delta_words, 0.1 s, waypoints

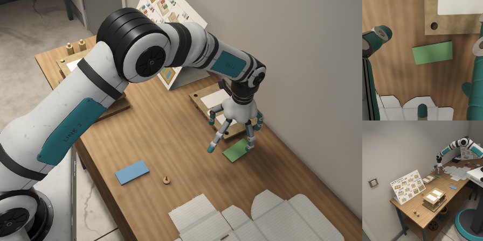R 198 862 676, 1 100 1, 90 -1 -43, 134, tips 0 -76 147, 109 -35 133, 44 60 147, -45 61 147, -113 -37 129. Base. Camera 984, 3 77 64, 100 -4 0

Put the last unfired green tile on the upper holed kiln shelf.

R right 58 down 48 near 26 cw 26 open 1t500500500i503499497m500500500r500500500l500500499 B500500500
